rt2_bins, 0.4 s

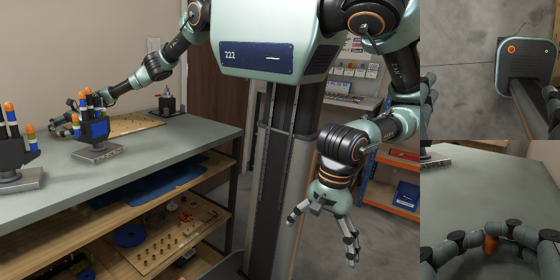R 467 -651 876, 88 28 -39, 37 -91 17, 5, tips 0 -13 129, 12 3 129, -12 14 131. L 150 260 819, 0 0 -100, 0 -100 0, 126, tips 0 75 145, 12 -74 147, -12 -74 147. Base. Camera 657 420 1226, -64 -68 -36, -74 68 4

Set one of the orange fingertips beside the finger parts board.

0 128 128 119 127 126 128 255 128 128 128 128 128 128 128 128 128 128 128 128 128 128 128 0 128 128 128 128 128 128 128 128 128 128 128 128
